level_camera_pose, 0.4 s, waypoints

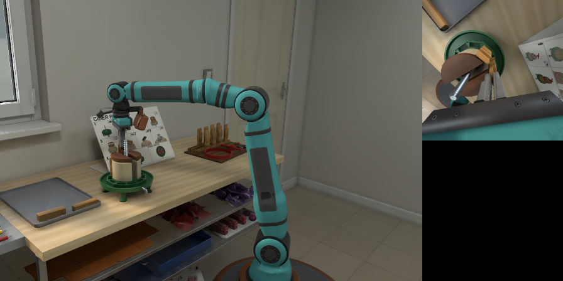R -366 475 1523, 0 100 1, -50 -1 87, 6. Base. Camera 671, 1 28 96, 100 -4 0
R408619631500600501450499587006 B500500500

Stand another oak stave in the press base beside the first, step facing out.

R408620630500600501451499587007
